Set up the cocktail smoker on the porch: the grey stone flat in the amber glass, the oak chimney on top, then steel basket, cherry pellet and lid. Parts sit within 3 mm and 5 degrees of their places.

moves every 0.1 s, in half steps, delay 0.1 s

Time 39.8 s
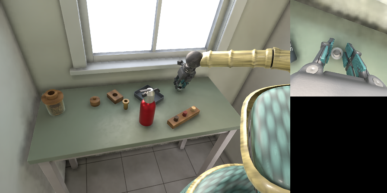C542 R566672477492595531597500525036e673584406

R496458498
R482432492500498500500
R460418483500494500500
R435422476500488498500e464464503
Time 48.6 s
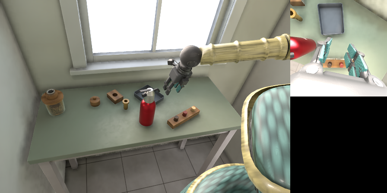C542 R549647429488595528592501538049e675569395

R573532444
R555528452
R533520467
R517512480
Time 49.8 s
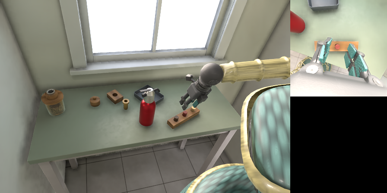C542 R565654417489596527593500536049e689578389

R494546514
R494546514
R494538510
R496526506
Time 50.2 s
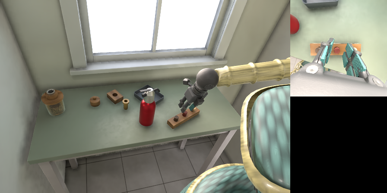C542 R564663419490596527593500536037e686580393

R498514502
hold
hold
hold
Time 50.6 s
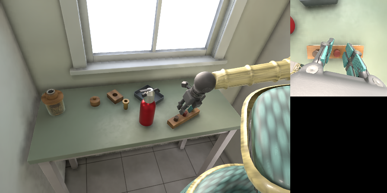C542 R564667420490596527593500536037e685580395

R500498500500500500480
hold
hold
R500500498
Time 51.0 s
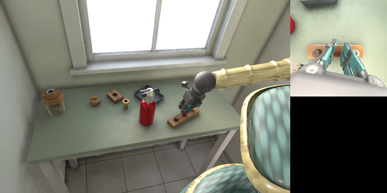C542 R564667420490596527593500536020e685580394

R500486498
R498460500500500500496
R482440508500498500500
R457430519500494500500
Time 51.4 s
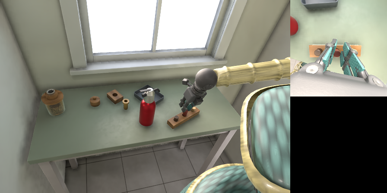C542 R563661421490596527593500536020e686580393

R433434532500490500500
R419442538500488500500
R413450540500488500500e423458528
R411452542502486502500
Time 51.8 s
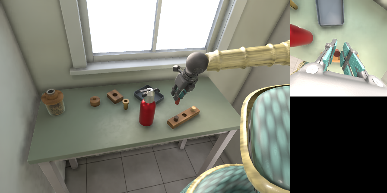C542 R549648428488596526590500543020e674569395

R409454542502486502500
R409454538500486502500
R403458531500486500500
R399464525502484502500
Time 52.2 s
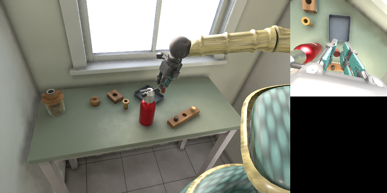C542 R530638436485596524586500551020e657561401

R394472515502484502500
R394478507502484502500
R394482499500484502500
R394488493500484500500
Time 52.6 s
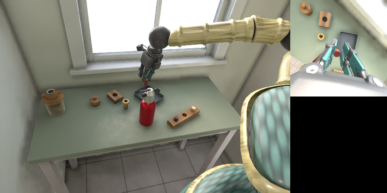C542 R507632439483596523579500561020e636556405

R392490487500484500500
R391494483502486502500
R393498479502484502500
R395500475500484502500
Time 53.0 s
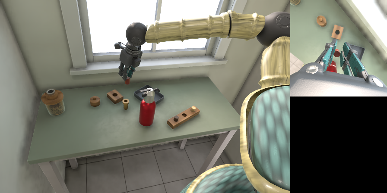C542 R483630436480596521572500570020e615555408

R393502473500484502500
R393504471500486502500
R395504469500486500500
R395506469502486502500
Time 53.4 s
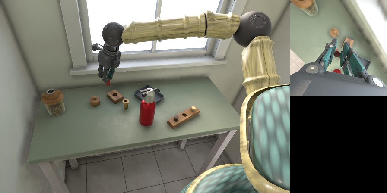C542 R460631430478596518563500578020e594557409

R397506471502486502500
R397506469500486502500
R395506469500486502500
R395508471500488500500
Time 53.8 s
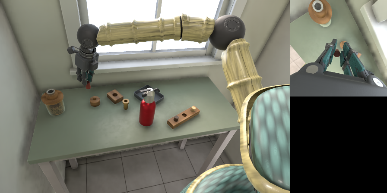C542 R438632423476596515555500584020e573561407

R397508473502490500500
R397508473502492502500
R405508477502494502500
R418508484
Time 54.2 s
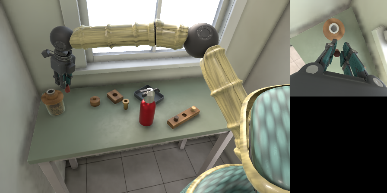C542 R415634417475596514548500588020e552567403

R440506492
R464504497
R484500500500500502500
hold
